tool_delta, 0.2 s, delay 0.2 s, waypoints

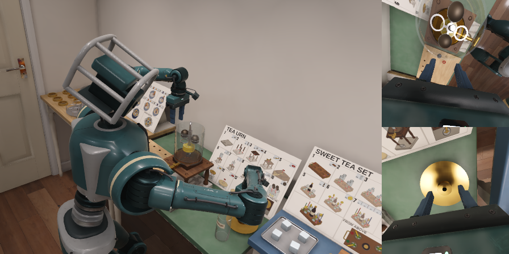R 295 851 898, 1 100 0, 68 0 -73, 60. L -24 557 1165, 0 100 0, -62 0 -78, 47. Base. Camera 907, 3 45 89, 100 -7 0

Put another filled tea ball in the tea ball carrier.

R500500500 L394495600500500484500 B500500500
